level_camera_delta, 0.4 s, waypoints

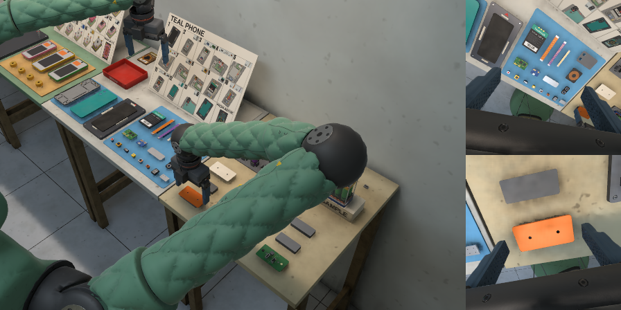R -121 1043 887, 0 100 0, 76 0 -65, 100. L -261 787 1217, 0 100 0, 93 0 -37, 110. Camera 1882, 0 71 70, 100 0 0

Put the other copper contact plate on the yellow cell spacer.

R500516499500500500500 L499500500
